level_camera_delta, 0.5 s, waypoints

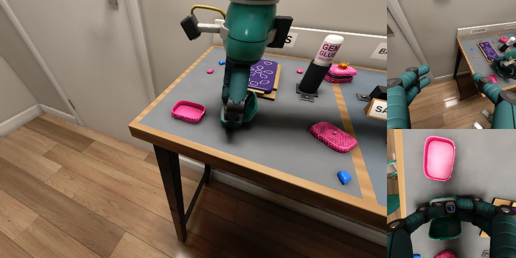R 65 175 231, -1 100 0, 20 0 98, 19, tips 0 -21 130, 12 15 131, -12 16 131. L -235 -56 307, 51 64 58, 75 -1 -66, 75, tips 0 46 146, 12 -45 147, -12 -45 147. Base. Head -6 45. Camera 192, 0 70 71, 100 0 0

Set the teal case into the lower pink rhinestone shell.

R499443491500494500499t500502500i500502499m500501499 L500500500500500500501t500500500i500500500m500500500 B500500500 E501500
